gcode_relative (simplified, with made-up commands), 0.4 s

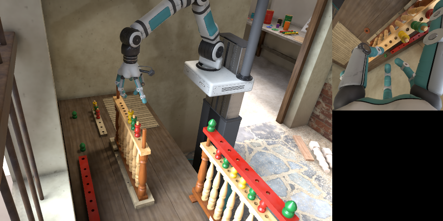R 595 211 427, 3 0 -100, 100 -3 3, 39, tips 0 -27 146, 113 -37 129, 16 22 146, -16 22 146, -113 -37 129. Base. Camera 889 1251 1004, -36 -77 -52, -92 38 7

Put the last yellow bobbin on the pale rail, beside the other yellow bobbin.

G91 G1 X-5.2 Y-94.3 Z16.8 A0.3 B-0.7 C-2.0 S38.6
